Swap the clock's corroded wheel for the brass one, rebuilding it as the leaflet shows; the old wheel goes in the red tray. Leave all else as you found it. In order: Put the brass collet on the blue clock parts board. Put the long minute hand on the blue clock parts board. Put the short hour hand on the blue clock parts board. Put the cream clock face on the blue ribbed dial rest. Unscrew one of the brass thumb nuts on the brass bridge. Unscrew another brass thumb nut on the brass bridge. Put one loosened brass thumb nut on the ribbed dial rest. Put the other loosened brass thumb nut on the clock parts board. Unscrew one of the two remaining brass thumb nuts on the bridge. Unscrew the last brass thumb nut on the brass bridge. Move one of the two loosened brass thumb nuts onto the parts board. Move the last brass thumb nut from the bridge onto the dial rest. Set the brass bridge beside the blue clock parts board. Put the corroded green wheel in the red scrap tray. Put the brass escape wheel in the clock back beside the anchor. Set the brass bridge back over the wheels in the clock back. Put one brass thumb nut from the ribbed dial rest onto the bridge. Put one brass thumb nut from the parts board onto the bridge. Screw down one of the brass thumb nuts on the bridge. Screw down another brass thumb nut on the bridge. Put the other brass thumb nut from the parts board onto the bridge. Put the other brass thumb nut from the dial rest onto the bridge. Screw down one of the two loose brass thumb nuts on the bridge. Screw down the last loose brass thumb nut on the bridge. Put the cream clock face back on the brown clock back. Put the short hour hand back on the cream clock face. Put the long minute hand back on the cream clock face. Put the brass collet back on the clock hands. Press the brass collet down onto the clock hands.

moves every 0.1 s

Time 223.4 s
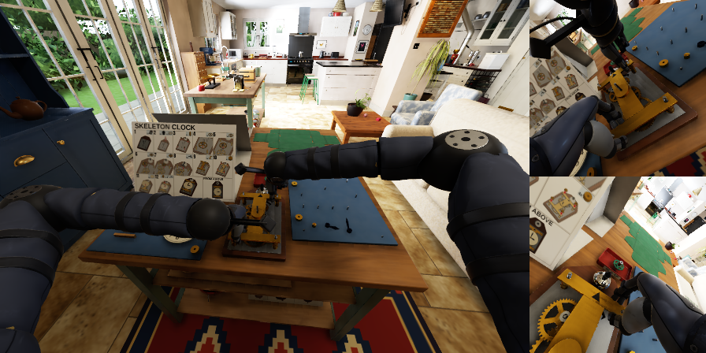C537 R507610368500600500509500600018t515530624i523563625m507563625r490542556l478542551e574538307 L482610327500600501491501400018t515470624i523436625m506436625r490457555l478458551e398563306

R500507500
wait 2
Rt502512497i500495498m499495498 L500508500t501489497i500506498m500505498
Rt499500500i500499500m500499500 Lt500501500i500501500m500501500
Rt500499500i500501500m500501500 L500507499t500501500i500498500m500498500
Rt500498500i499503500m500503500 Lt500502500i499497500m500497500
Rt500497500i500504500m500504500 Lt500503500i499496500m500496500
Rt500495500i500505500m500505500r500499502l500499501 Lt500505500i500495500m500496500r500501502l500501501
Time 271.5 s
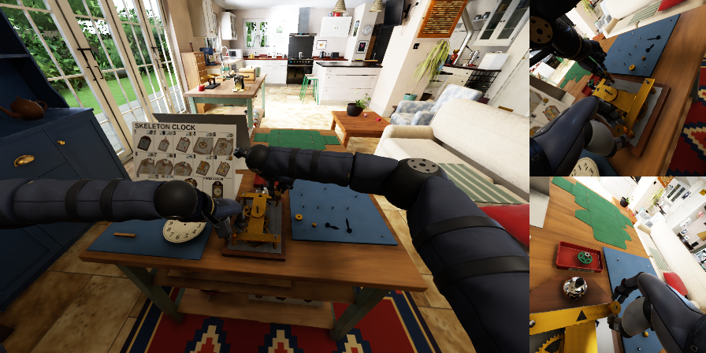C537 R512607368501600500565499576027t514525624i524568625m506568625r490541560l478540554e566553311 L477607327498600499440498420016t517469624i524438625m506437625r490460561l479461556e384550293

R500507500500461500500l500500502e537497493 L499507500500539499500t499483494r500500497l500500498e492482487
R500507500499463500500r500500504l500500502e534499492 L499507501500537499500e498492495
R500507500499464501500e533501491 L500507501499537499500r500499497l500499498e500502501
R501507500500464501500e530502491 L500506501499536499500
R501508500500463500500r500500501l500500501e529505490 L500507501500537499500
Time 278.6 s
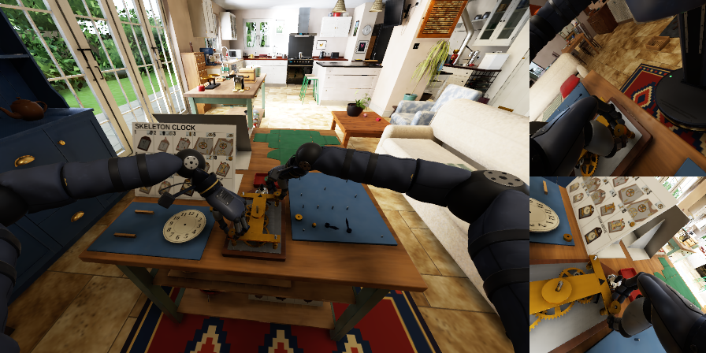C537 R512607368502600501441500581028t515525624i524568625m507568625r490540566l478539560e592555304 L477607328499600500408499539016t516469624i524438625m506438626r490458557l478458551e391552300

R500508501499461501500 L501507501499540500500e530507523
R500507501500459500500e487527506 L501507501499541501500e534506524
R501506501500458500500e478532508 L502507501500543500500e535503522
R501509500500457500500e468525511 L502507501500544500500e537500520
R501509500500455500500e459509513 L502507501500544500500e537500518
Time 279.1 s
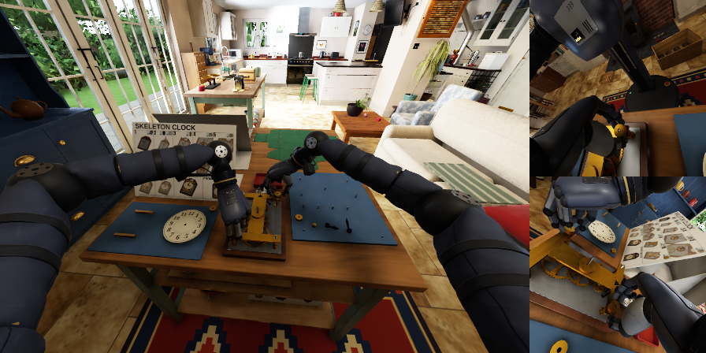C537 R512607368501600500402501520028t515525624i524568625m507568625r490540566l478539560e584568307 L477607328500600500459500591016t516469624i524439625m506437626r490458556l478458551e407554311

R500507500500460500500 L502507501500539500500e530499513
R500506500500477500500 L502507500500523500500
R500507500500492500500 L502507500500508501500
hold
hold
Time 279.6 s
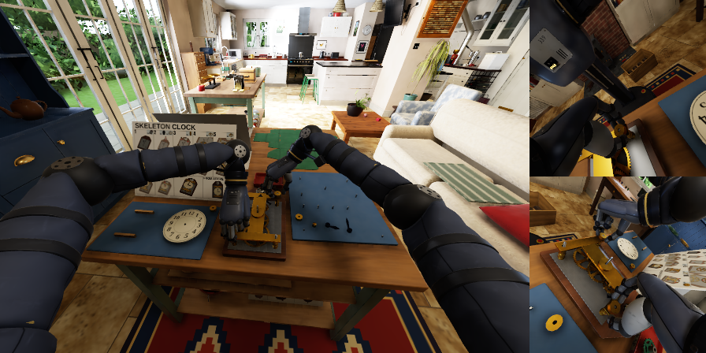C537 R512606368500600500403500474028t515525624i524568625m507568625r490540566l478539560e573567310 L477607328500600499502501600015t516469624i524438625m506437626r490458556l478458551e415553314

R500507500500501499500t500504500i500495500m500495500 Lt498489497i499505499m500507498
R500507500500502499500 L502507500500499500500t500497500i500501500m500502500
R500507500500503500500t500504500i500495500m500495500 L501507500500497500500t500501500i500499500m500499500
R500508500500506500500t501500500i500499500m499500500 L501507500500493500500t500502500i500498500m500498500
R500508500500516500500t501506498i499498499m499497499r500500499l501500499 L501507500500484500500t500503499i500497499m500497499
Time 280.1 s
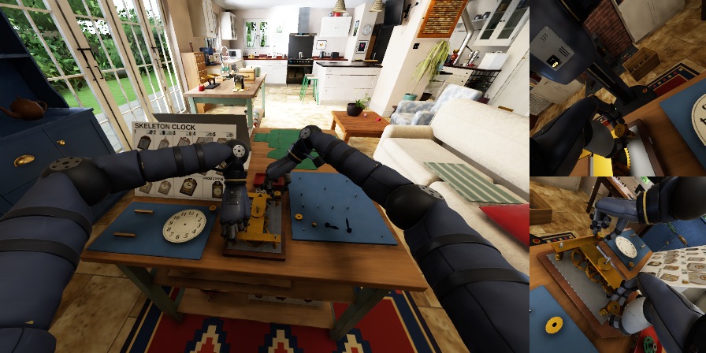C537 R512606368500600500403500478020t515528624i524563625m507564625r490540566l478539560e574567310 L477607328500600499499501600019t516470624i524437625m506436626r490458556l478458551e414554314

R500508500500526500500t501513496i499495498m500494497r500500497l501500497 L500507500500475500500t499504500i500496500m500495500r500500501l500500501
R500507500501536500500t501509498i499496499m500496499 L500507500500465501500i500496500m500496500r500500503l500502504e473499487
R500507500501543500500t501506499m500498499r500500497l501500497e536493488 L500507499500458501500i500497500r500501503l500501503e467497483
R500506499501545501500t501509498i499495499m500497499r500500497 L499507499500455500500r500502507l501502505e464497479
R499507500500544501500t501511497i499494498m500496498r500500497l500500498 L499507500500457500500m500500499l501500503e466497478
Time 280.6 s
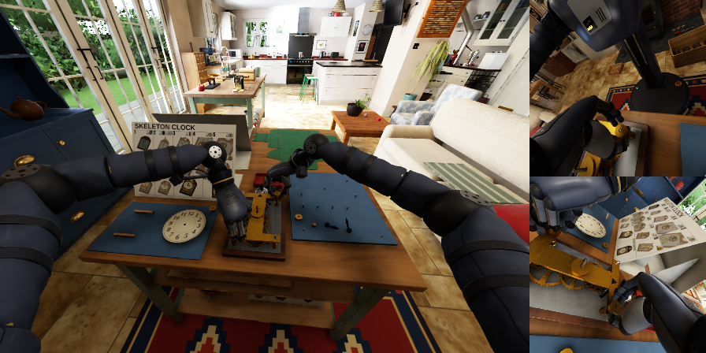C537 R512607368501600500407501536018t515530624i524563625m506562625r490540562l479539556e590565305 L477607328499600499444500583028t516474624i524431625m506431626r490458559l478460554e400553307

R499507500500542501500t502513497i499493498m500495498r500500497l500500498e509491496 L499507500501458500500r500500504l500499503e469496477
R499507500500542501500t502515496i499493498m500494498r500500497l500500498e501494500 L499507500501458500500r500500502l500500502e469494475
R499507500500544500500t503516495l500501498 L499507500501457499500r500500502e474491476
R499507500500545500500t503517494i499491497m500492497r500501498l500501498 L500507499500457499500e478486477
R499507500500542500500t504517495 L500507499500460500500l501500501e484482481
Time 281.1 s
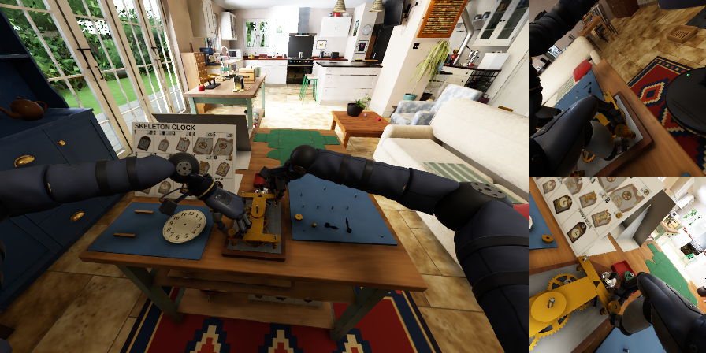C537 R512607368500600500468500595016t513531624i524562625m506562625r491540558l479540552e590560305 L477607328499600499400499510028t515475624i524431625m506431625r490460566l478460559e386549295

R499507500500538500500 L500507500500463500500e490481485
R499507501500536499500i498492498r499501499l500501499 L500507500500465500500l500501501
R499507501500535499500 L500507499500466500500
R498507500500535499500 L500507499500467500500e498496497
R499507500500534500500r500502499 L500508499500467500500e500510502
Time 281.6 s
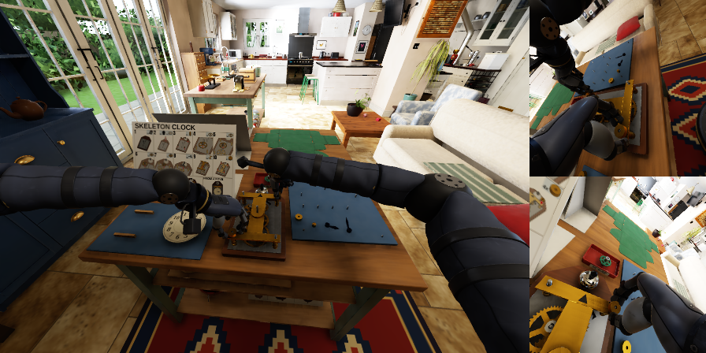C537 R511607368500600501533499595016t513531624i524561625m506562625r490541557l478541551e577560310 L477607328500600499414499448028t515475624i524431625m506431625r490460566l478461560e383542290

R499507501499534500500 L500508501500466501500e502521508
R498507501499541500500 L500507501501460501500e507529515
R498508500499549499500t506518495e449492505 L500507501501452501500e520528525
R499508500499552499500e445484502 L500507501501449500500
R499507501500550500500e447491499 L501507501501451500500
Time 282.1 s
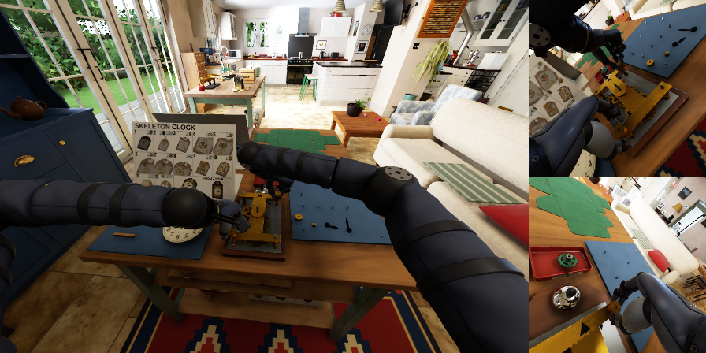C537 R512607368500600501590499544016t513531624i524561625m506562625r490543556l478541551e556557312 L477607327500600499475499403028t515475624i524431625m506431625r490460566l478461560e390553299

R499507500500537500500e459501498 L501507501501464501500
R499507500499518500500e478503498 L501508501500482501500
Re492499499
Rt508517494 L499508500
hold
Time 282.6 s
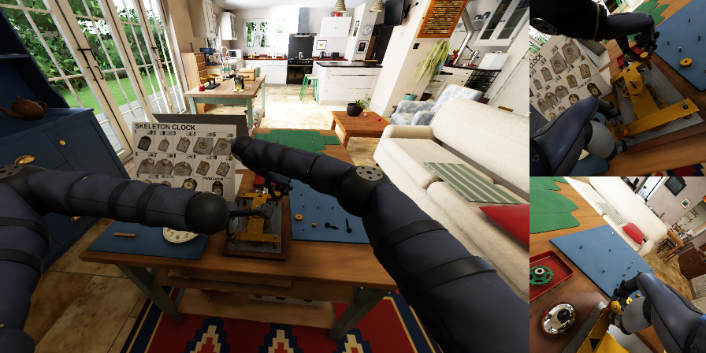C537 R511607368501600501599499512016t513531624i524562625m506562625r490543556l478541551e545557312 L477607328500600500509500400028t515475624i524431625m506431625r490460566l478461560e399552306

hold
Rt503509498i499495499m500495499 Lt500495500i500504500m500504500
R499507501499499500500t499500500i500499500m500500501 L499508500500501500500
R499507501499497500500t499499500i500501500m500501500 L499507500500503500500t500495500i500504500m500504500
R499508501499493500500t500498500i500503500m500503499 L500507500500506500500t499496500i500504500m500504500
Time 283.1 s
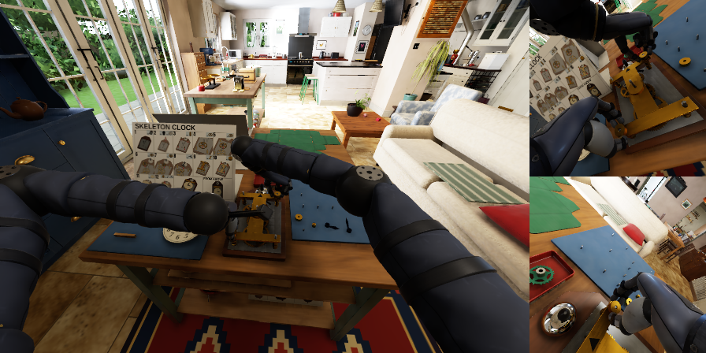C537 R511607368501600501599499514019t513530624i524563626m506564626r490543556l478541551e546557312 L477607328500600500507500400020t516470624i524435625m506435625r490460566l478461560e398552305

R499508500499484500500t500497500i500504500m500504499 L500507501500514500500t499501500i500504500m500504500
R500507499499474500500t501495500i500505500m500504499r500499502l500499501 L500508500499524500500t500499499i500499500m499500500
R500507499499459500500t501497500m500503500r500497503l501497503 L499508499499537500500t500491497i499501499m500502499r500500499l501499499
R500507499499447500500t501498500m500501500r500498506l500498505e552489498 L500508499500547499500t501483495i499505498m500504498r500500497l501500497
R501507498499447500500r500499504e553491495 L500507500500547499500t501481494i498509497m500507497l501500497e472497472
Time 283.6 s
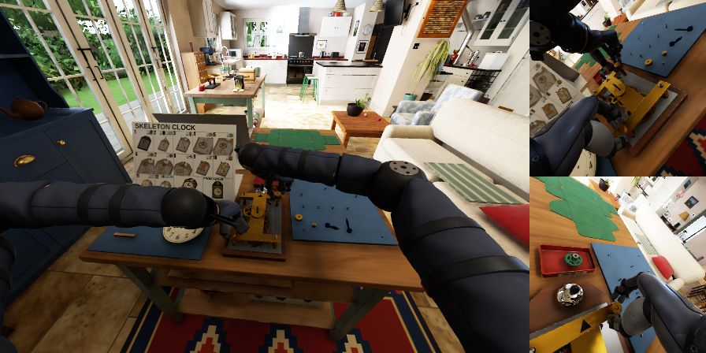C537 R511607369501600500574499568028t514525624i524568626m506569625r490540560l479539554e563553312 L477607327499600499455499411017t516469624i524436625m506437625r490460565l479461558e386554296

R502507498499451500500l500500502e548494493 L501507500500544499500r500500497l501500497e483493480
R502507500499454501500t501500500r500500502l501500502e543497491 L501507501500541499500t500484495r500500497l501500497
R501507500499455501500e541500489 L501506501500540499500
R501507500500455501500r500500502l501500502e536504489 L501506500500540499500r500500497l500500498
R501508500500456501500r500500502l500500502e531504489 L501506500500537499500
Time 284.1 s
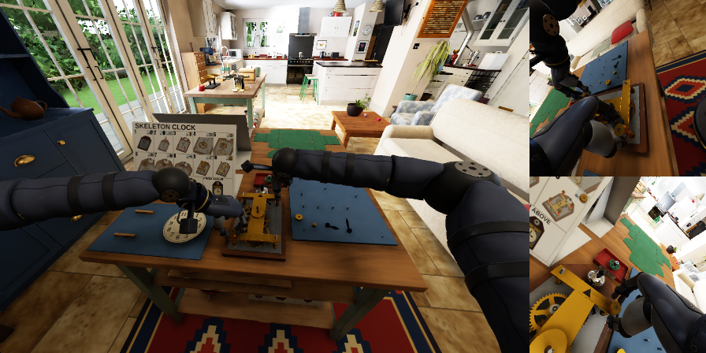C537 R511607368501600500504500600029t515525624i524569626m506569625r490540563l479539557e585552307 L477607328499600499409499460016t516468624i523436625m506438624r491460561l480461554e381552290

R501508500499457501500r500500502e523501491 L501506500500532499500r499500497l500499498
R501507500499457501500r500500502e517504493 L501506500500528499500
R501506501500459501500e512509495 L501506499500519500500
R501507501500460501500 Lt497483494r500499499l500499499
R500507501500461501500
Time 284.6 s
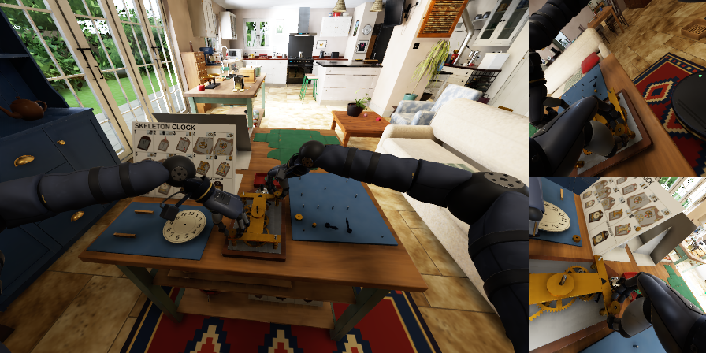C537 R512607368501600500432501574029t515525624i524569626m506569625r490540566l479539559e593556303 L477607328500600499400500506016t518468624i523436625m506438624r490460558l479460552e384555294

R500507501500460500500e489526505
R500507501500458500500e479531508 Lr500499499l500499499
R500508500499457500500e468527511
R501508499499456500500
R500507499500458500500 Lt496483494r500498499
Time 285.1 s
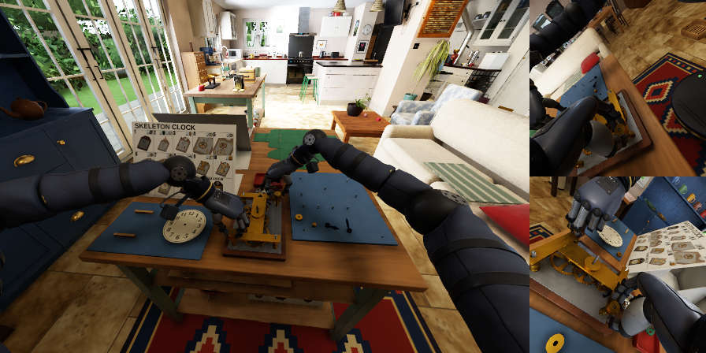C537 R512607368501600500400501499029t515525624i524569626m506569625r490540566l479539559e580568308 L477607328500600499400500506016t517468624i523436625m506438624r490458556l478458551e384555294

R500507499500473500500
R500506500500489500500
hold
R501507500
Rt500503500i500495499m500496500 Lt496487496i500506498m500504498
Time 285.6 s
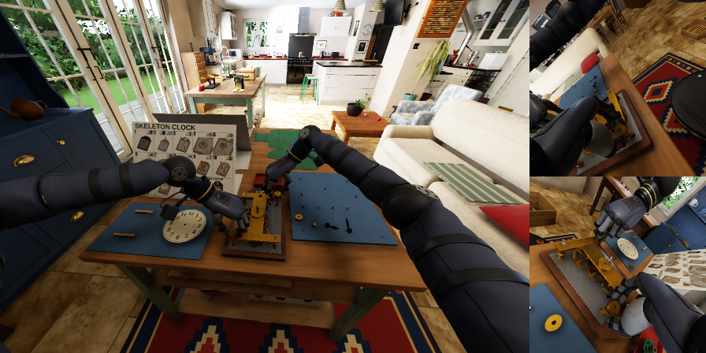C537 R511607368500600500403500474029t515525624i524569626m506569625r490540566l479539559e572567310 L477607328500600499400500506016t517468624i523436625m506438624r490457556l478458551e384555294

Rt500504500i500494499 Lt499496499i500502500m500501500
R501508499501502500500t500504500i500495500m500496500 Lt500501500i500499500m500499500
R501508499501503500500t500504500i500496500m500496500 Lt500502500i499498500m500498500
R501507500500506500500t500499500i499501500m500496500 L500506500t500503500i499496500m500497500
R500507500500513500500t500504499i499498499m500499499r500500499 L500502500i500497500m500497500
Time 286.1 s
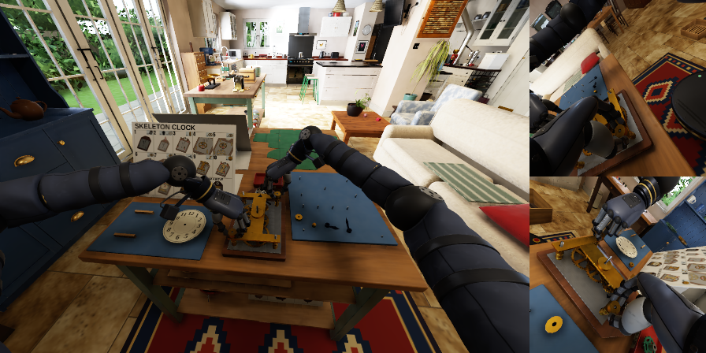C537 R511607368500600500402500479020t515528624i524563625m506563625r490540566l479539559e574568310 L477607328500600500400500506022t517472624i523434625m505436625r490457556l478458551e384555294

R500507500500522500500t501508498i499496499m500498499r500500497l501501498 L500497500i500499500
R501507500500534500500m500499499e534499490 L500493499t499502500m500498500r500501502l500501501
R501507500500543500500m500498499r500500497l501500497e537492488 L499492501500499500500i500499500m501498500r500502506l500502505
R500507499501545500500t502508498i499495499m500497499r500500497l500500498e531490489 L492496511500493500500r500502504l500501504
R499507499501544501500t503510498i499493498m500496499r500500497l500500498e523487491 L484502522500487500500t499501500r500503504l501501506
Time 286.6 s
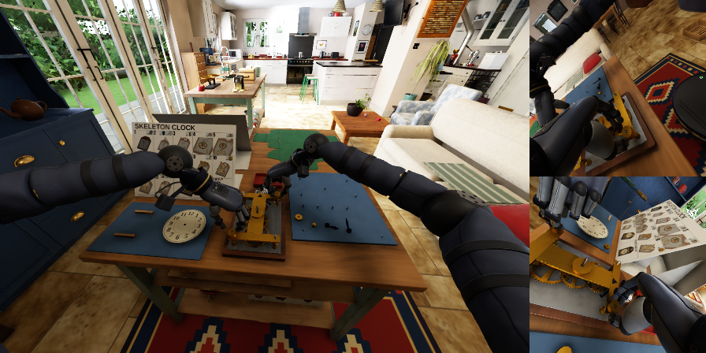C537 R512607368502600500409501540017t514531624i524563625m506562624r490540562l479539556e589566305 L476601330500600500400500502027t516474624i523432625m506432625r490459560l478460555e383552293

R499507499500543501500t503512497i499492498m500495499r500500497l500500498e514489494 L479506530500483500500t499501500m500499500r500502504
R499507499500543500500t504514496i499492497m500495498r500500497l500501498e503492499 L476506533500481500500l501501503
R498507499500544500500t505516495i498491497m499494497l500501498 L475505536500479500500l500500502
R498507499501547500500r500501498l500501498 L473505539500477500500r500499502l500500501
R498507500501549500500l500501498 L472505540500476501500
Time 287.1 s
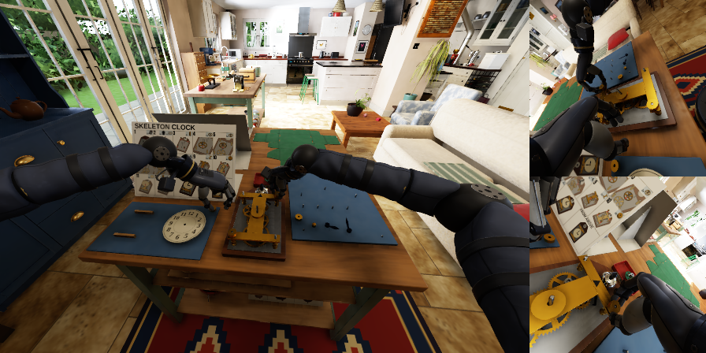C537 R512607368500600500466500594015t513531624i524562625m506561624r490541558l479541553e590561305 L463599348500600499406500466028t515475624i523432625m506431625r490461565l479461559e380552290

R498507500500549500500t506516495r499501498 L472506539501477501500
R498506500500549499500e462495513 L476506534501480500500
R498506501500550499500e455495513 L481506527501484500500
R498506501500548499500r500502499e453499511 L487506519501489501500
R498506500500543499500e456501508 L493507509500494501500
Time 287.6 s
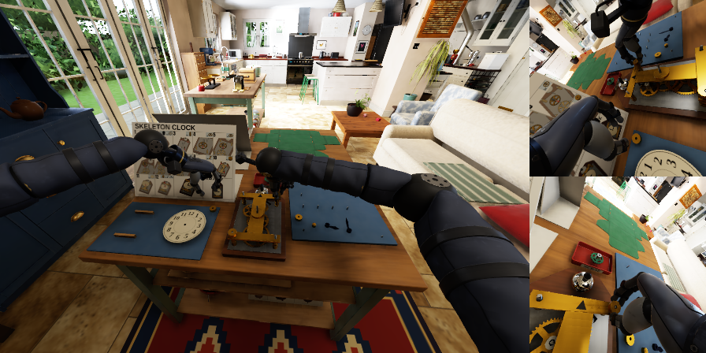C537 R512607368500600500552500585015t511531624i523562625m505561624r490542556l478541551e572561311 L452599364500600499422499437028t515475624i523432625m506431625r490460566l479461559e381551290

R498506500500532499500t509516495
R499506500500517499500
hold
Rt511516495m500492497
hold
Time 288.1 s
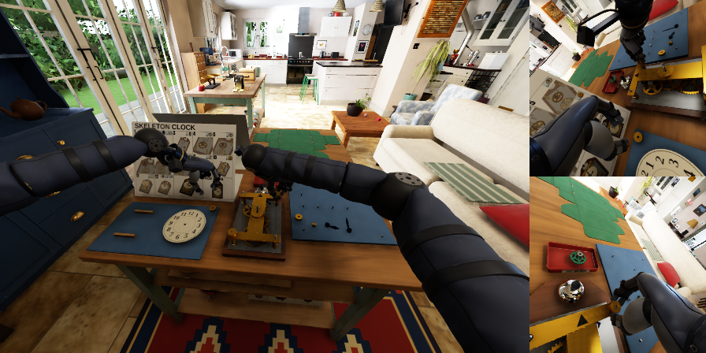C537 R511607368500600501575499567015t511531623i524562625m506562624r490543556l478541551e563561312 L451598365499600499423499436028t515475624i523432625m506431625r490460566l479461559e381551290

Rt506509498i499495499m500496499 L500510500500496500500t500502500i501498500m500498500
R499506501t500501500i500499500m500499500 L500515500500487500500
Rt500499500i500501500m500501500 L501521500500478500500
Rt501498500i500503500m500503500 L501524501501472500500e500494499
R499504500t501497500i500504500m500504500 L501526500501468500500
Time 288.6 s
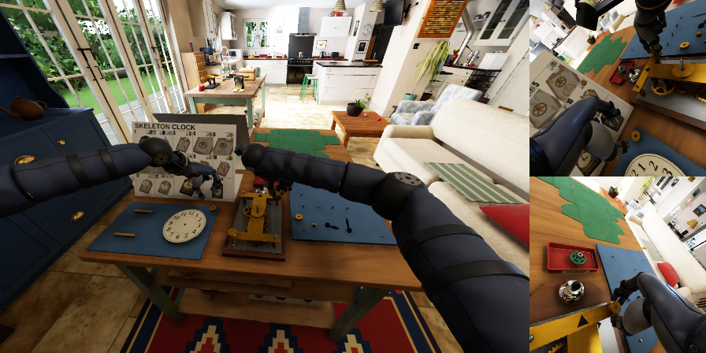C537 R511607368500600500575499567020t509529624i524563625m506564625r490543556l478541551e563561312 L452604365499600499445499417032t515477624i524430625m506429625r490460566l479461559e381550290

R500500500t502495500i500506500m500505500r500499502l500500502 L501526500500467500500
R501495500t503495500i500505500m500504500r500498504 L501526500500468500500
R501491500t504497500m500503500r500497505l501498505e500487500 L502524501500471500500
R505492496500493500500r500499506l500499503e514482498 L501521501501476500500
R514499489500477500500i500501500l501499505e539483494 L501519500500481500500
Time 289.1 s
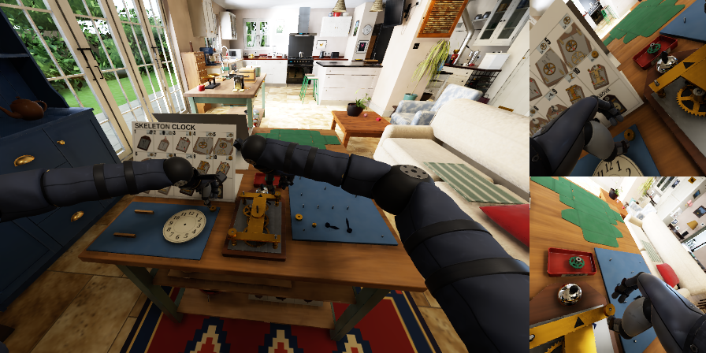C537 R511601368500600500574499567031t514524624i524570625m506569625r490540561l478540555e565555312 L452612365500600499492499400032t515477624i524430625m506429625r490460566l479461559e385551295

R523505483500462500500t501500501r500501503 L501515499500487501500
R528509479499453500500r500500502l501499503 L501510500500493501500
R527513480499450500500r500500502 L501508500
R522518482499449500500 L499507500
R518524484499449500500r500500501
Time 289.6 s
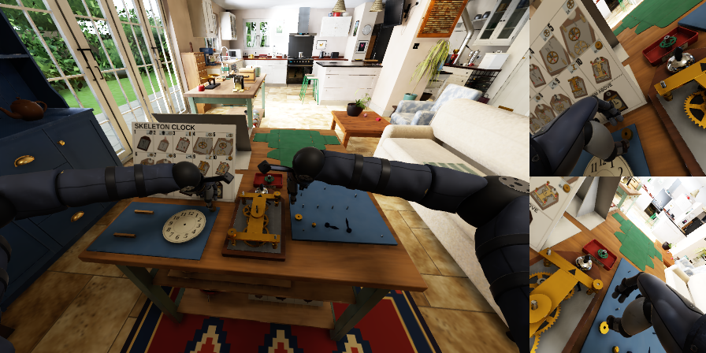C537 R523602359501600500508500600031t515524625i524570625m506570625r490541566l479539560e599556300 L452615365500600499508500400032t515477624i524430625m506429625r490460566l479461559e387552297

R516529487499449500500
R513530491500455501500
R509528495500464502500
R505523498500476501500
R502515499500488500500
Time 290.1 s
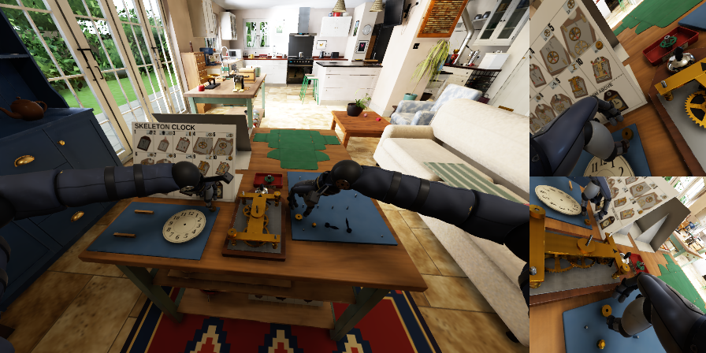C537 R530613353501600500432500574031t515524625i524570625m506570625r490541566l479539560e612564290 L452615365500600499508499400032t515477624i524430625m506429625r490460566l479461559e387552297

R501510500500496500500
R500508500
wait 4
R500507499
hold
hold
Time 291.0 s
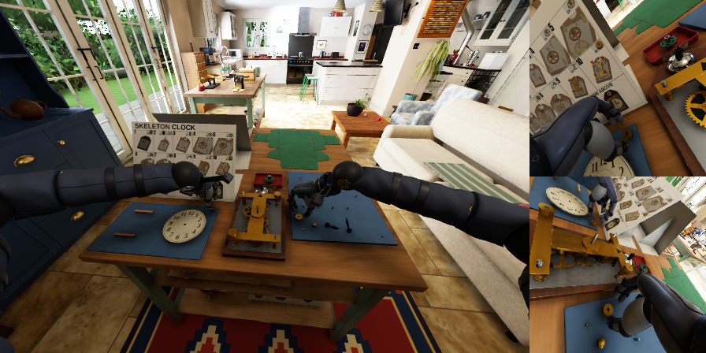C537 R530614353501600500430500571031t515524625i524570625m506570625r490541566l479539560e613564290 L452615365500600499508499400032t515477624i524430625m506429625r490460566l479461559e387552297

R500514500 L500514499
R499521500e500502500 L500521498501499499500
R499524500 L500523499
R500520500 L500520500500500500500
R500517499 L500516500
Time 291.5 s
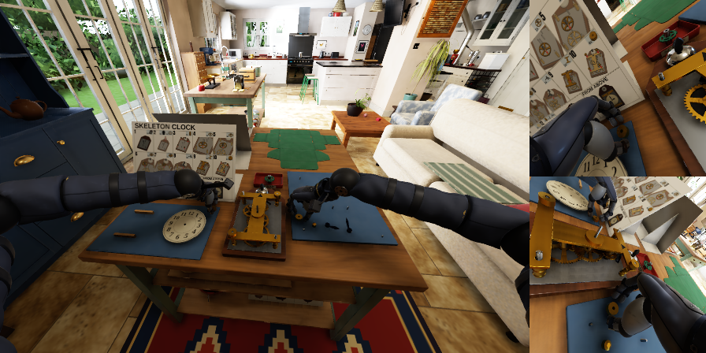C537 R530619353501600500430500571031t515524625i524570625m506570625r490541566l479539560e612566290 L452621365500600500509500400032t515477624i524430625m506429625r490460566l479461559e387554297

R501513500 L500512499
L500510499
hold
hold
hold
Rt500506500i500492500m501492500 Lt500492500i500507500m500507500
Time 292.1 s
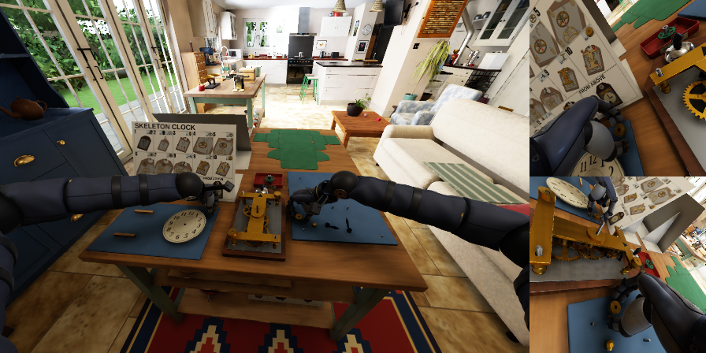C537 R530621353501600500430500571031t515524625i524570625m506570625r490541566l479539560e612567290 L452622364500600500509500400032t515477624i524430625m506429625r490460566l479461559e387555297

Ri500490500m501491500 Lt500498500i499499501m500500501
Rt500506500i500495500m500496500 Lt500492499i499502500m500503500r500500499l500500499
Rt500502500i500496500m500497500 Lt500496500i500505500m500505500r500500501l501500500
Rt501507498i499497499m500498499r500500499l500500499 Li500505500m500505500
Rt501514496i499494498m499494498r500500497l500500498 Lt500502500i500505500m500499500l500500501
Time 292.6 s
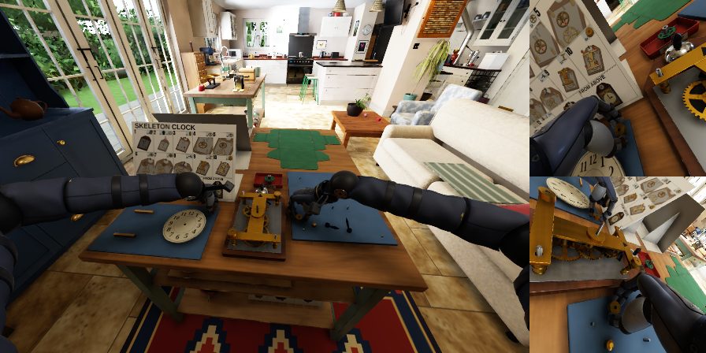C537 R530621353501600500430500571019t515529625i524562626m507563625r490541566l479539560e612567290 L452622365500600500509500400020t515470624i524435626m506435626r490460566l479461559e387555297

Rt502519494i498492497m499492497l501500497 L500507500t500495498i500501499m500502499r500500499
Ri498491497r500500497 Lt501487496i499504498m500506497r500500497l500500498
Ri498490497m500491497r500500497l501501497 Lt501486496
Rr500500497 Lt501489497i499505499r500500497l501500497
Rr500500497l500500498 Lr500500497l501500497
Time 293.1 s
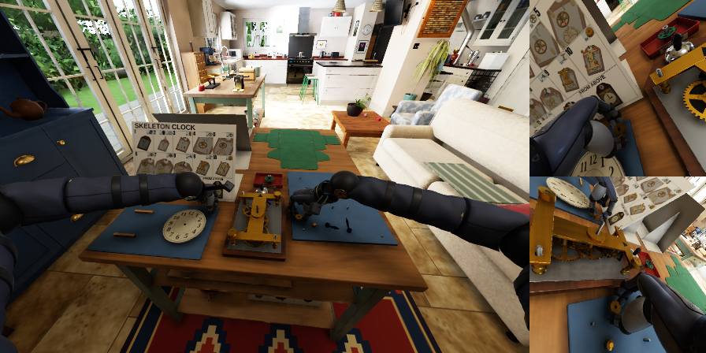C537 R530621353501600500430500571016t515531624i523562625m506562625r490540561l479540555e612567290 L452622365500600500509500400017t515468623i523436625m507436625r491460564l479461558e387555297

Rt501518494i499490497m500492496r500500497l500500498 Lt501489497i499506498
Lr499500497l500500498
Rr500501498l500501498 Ll500500498
R500506500 L500505500t501487496m499506498r500499497l500500498
R500503500 L500503500l500499498
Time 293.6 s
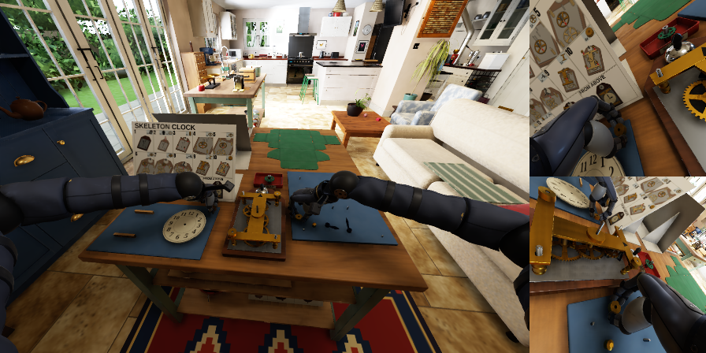C537 R530621353501600500430500571016t515531624i524562625m506562625r490541558l479540552e612567290 L452622365500600500509500400017t515468624i523436625m506436624r490460559l479461554e387555297

R499493499500491500500r499501499l500501499 L501495500500501500500r500499498l500499498
R497481496500475500500 L502485500500505500500i499506499e498489497
R495473493499461500500 L505476501500508500500t501486496i499507499m500507498r499499499l500499499e498483496
R492471490499454500500r500501499 L508472501500510500500i499507498
R488475485499451501500 L514472503500511500500t501485496i499508498r500499499l500499499
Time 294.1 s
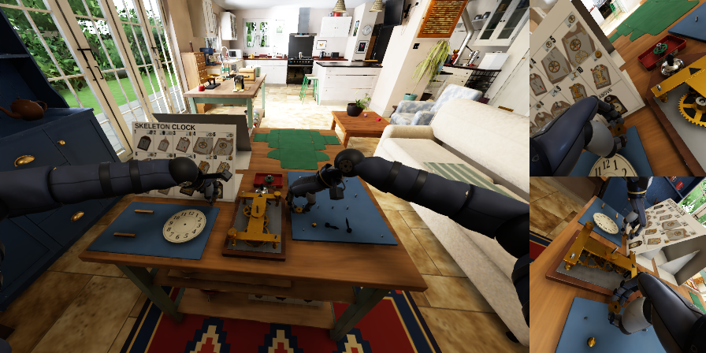C537 R529609351501600500407501538016t515531624i524562625m506562625r490542557l478541551e610563293 L453611365500600500500500400017t515468623i523436625m506436625r490459557l478459552e387549296

R483481480500449501500 L520476505500512500500m500508497r500498499
R479490474500448500500 L528484506500513500500t502484495
R475498469499448499500e463497523 L535495507500513500500i499509498
R472505465499448499500e459498522 L538503508500511499500i499509497e523495518
R471508464499449499500e457500520 L537509507500510499500
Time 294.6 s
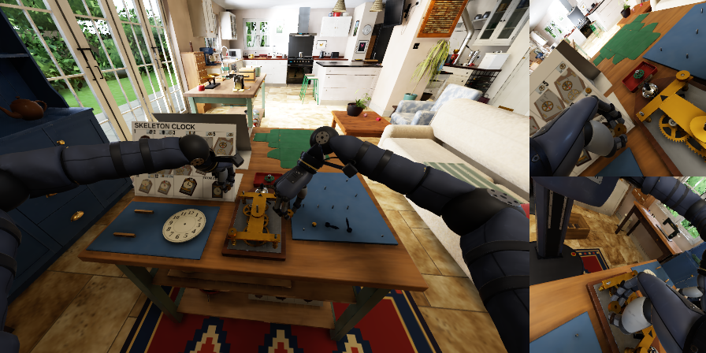C537 R518599338500600501415501448016t515531624i524562625m506562625r490543556l478541551e593563304 L467599368500600500478500403017t515468624i523436626m506436625r490457556l478458551e395544302

R474512467499455500500e459502517 L532511506500508500500
R480515474499464500500 L524514504500507500500
R487515484499476499500 L515514503
R494512492500488499500 L507511501500502499500
L502508500
